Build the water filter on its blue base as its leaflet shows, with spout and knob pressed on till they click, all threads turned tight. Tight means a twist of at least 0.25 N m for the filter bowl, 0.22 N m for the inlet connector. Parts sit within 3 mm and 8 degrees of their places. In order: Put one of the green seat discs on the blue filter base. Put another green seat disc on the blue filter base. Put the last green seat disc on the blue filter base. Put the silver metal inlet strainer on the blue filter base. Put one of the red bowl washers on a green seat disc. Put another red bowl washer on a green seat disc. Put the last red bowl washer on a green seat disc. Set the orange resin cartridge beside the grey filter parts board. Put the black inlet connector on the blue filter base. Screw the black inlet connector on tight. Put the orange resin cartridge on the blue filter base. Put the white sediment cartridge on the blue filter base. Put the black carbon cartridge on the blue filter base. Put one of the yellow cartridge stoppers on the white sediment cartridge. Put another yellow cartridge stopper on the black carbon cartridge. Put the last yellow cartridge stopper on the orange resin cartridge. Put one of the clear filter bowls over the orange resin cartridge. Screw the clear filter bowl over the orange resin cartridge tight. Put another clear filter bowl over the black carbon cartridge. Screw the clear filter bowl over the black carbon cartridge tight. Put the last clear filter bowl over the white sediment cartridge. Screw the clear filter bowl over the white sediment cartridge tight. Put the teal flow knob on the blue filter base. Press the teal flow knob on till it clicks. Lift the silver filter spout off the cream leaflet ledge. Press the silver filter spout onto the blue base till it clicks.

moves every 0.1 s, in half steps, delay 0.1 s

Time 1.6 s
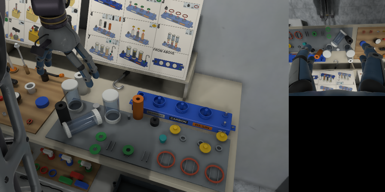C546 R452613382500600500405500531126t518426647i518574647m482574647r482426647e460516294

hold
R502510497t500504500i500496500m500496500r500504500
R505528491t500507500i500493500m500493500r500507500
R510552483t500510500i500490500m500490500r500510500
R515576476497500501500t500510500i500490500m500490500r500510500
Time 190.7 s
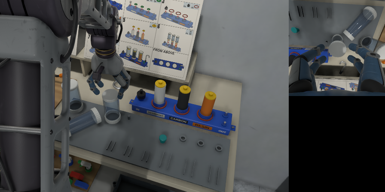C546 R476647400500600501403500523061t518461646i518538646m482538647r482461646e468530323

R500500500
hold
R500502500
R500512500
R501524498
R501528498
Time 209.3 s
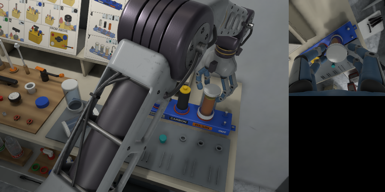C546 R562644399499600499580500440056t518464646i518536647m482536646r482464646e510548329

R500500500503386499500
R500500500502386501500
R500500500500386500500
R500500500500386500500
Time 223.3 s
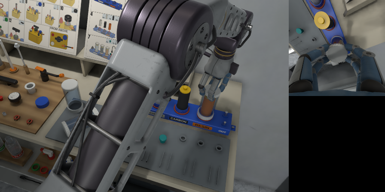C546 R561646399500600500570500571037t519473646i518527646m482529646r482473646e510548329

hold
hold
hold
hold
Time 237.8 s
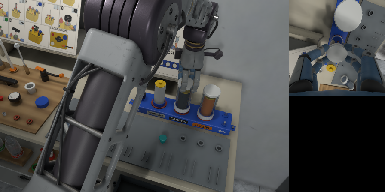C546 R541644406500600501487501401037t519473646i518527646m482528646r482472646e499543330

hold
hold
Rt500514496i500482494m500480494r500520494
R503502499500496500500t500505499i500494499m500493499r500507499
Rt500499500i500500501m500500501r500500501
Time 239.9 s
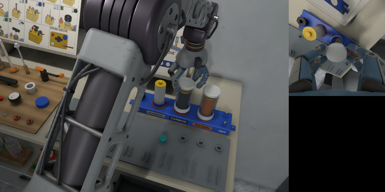C546 R541644406500600501593499536055t519464646i518536647m482535646r482464646e499543330

R500500500500386500500
R500500500501386498500
R500500500501386498500
R500500500498386499500
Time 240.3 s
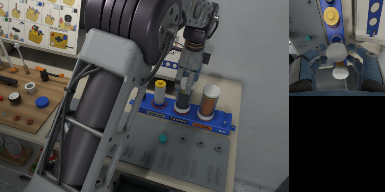C546 R541644406500600501533499594055t519464646i518536647m482535646r482464646e499543330

R500502500498386499500
R500500500500386500500
R500500500500386500500
R500500500501386498500
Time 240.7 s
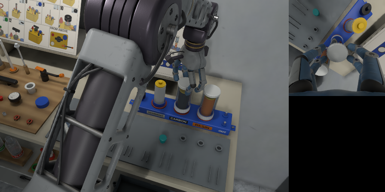C546 R541644406500600501441500580055t519464646i518536647m482535646r482464646e499543330

R500500500501386498500
R500500500500386500500
R500500500500386500500
R500500500500386500500
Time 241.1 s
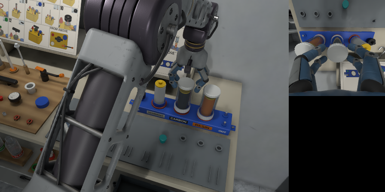C546 R541644406500600501400500507055t519464646i518536647m482535646r482464646e499543330

R500500500501390498500
R500500500501412498500
R500498500500436500500
R500500500500466500500
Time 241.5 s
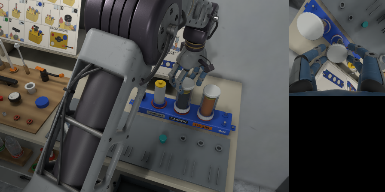C546 R541644406500600501421501438055t519464646i518536647m482535646r482464646e499543330

R500500500500490500500
R500500500
R500500500500500500500
R500500500
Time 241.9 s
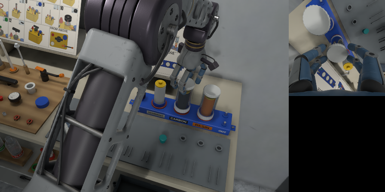C546 R541644406500600501428501431055t519464646i518536647m482535646r482464646e499543330

Rt500502500i500498500m500499500r500501500
Rt500505500i500495500m500495500r500505500
R500500500500502500500i500495500
R500500500500506500500t500505500i500495500m500495500
R500500500500510500500t500505500i500495500m500495500r500504500
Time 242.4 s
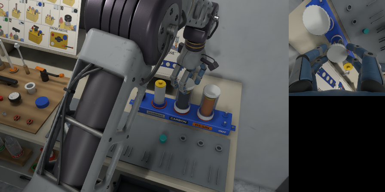C546 R541644406500600501426501432046t519469646i518531647m482532646r482468646e499543330

R500500500500528500500t500505500i500495500m500501500r500504500
R500500500500550500500t500505500i500495500m500501500r500504500
R500500500500578500500t500503500i500495499m500495499
R500502500500602500500t500509498i500485496m500484497r500513497
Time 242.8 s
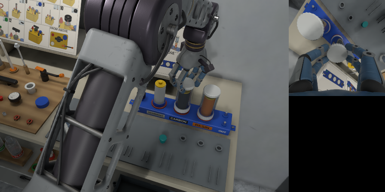C546 R541644406500600501411501455040t519473647i518529647m482532647r482471646e499543330

R500502500499612502500t500516495i500475491m500474493r500523493
R502500501499614502500t500518493i500472489m500473491r500526491
R502500501500614500500
R502500501500614500500
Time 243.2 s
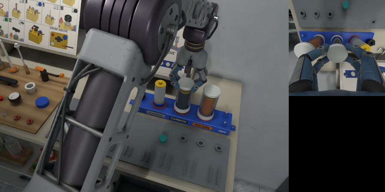C546 R541644406500600501412500547037t519475646i518528646m482529646r482473646e499543330

R502500501500614500500i500473491
R502500501500616500500
R503500502500616500500
R503500502501614503500
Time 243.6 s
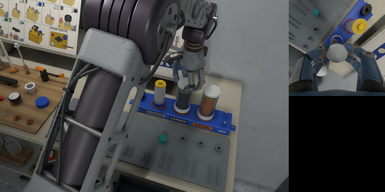C546 R540644406501600500479500598037t519474646i518527646m482529646r482473646e499543330

R504500500502614501500
R504500500500614500500
R504500500500614500500
R504500500500614500500
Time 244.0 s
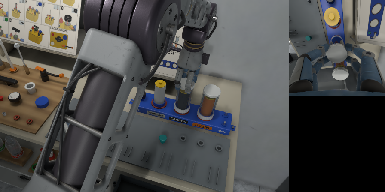C546 R540644406500600501560499580037t519474646i518527646m482528646r482472646e499543331

R504500498500614500500
R504500498502614501500
R504500498502614501500
R504498498499614502500
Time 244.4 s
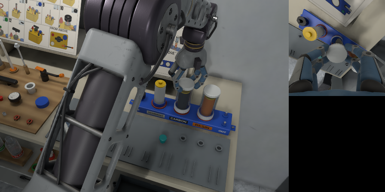C546 R541645406500600501600500506037t519474646i518527646m482528646r482472646e499543330

R504498498499614502500m500476492
R504500498500614500500
R502500497500614500500
R501498498500614500500
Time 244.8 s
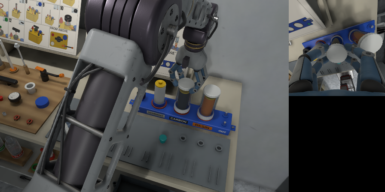C546 R541645406500600501569500428037t519474646i518527646m482528646r482472646e499544331

R501500498500614500500
R501500498500610500500
R501498498500590500500
R501498498500566500500
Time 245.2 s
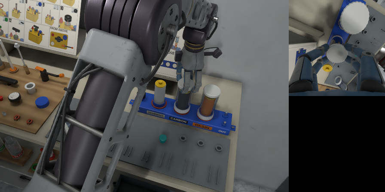C546 R541645406500600501498501400036t519474646i518527646m482528646r482472646e499544331

R501498498500536500500
hold
hold
R500498500500498500500t499513496i501480494m501482495r501520494
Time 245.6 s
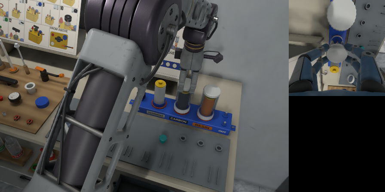C546 R541645406500600501481501402036t519474646i518527646m482528646r482472646e499544331

R500498500500496500500t500505499i500493499m500494499r500507499
Rt500499500i500500501m500501500r500500501
R500500500500496500500i500501500r500499500
hold
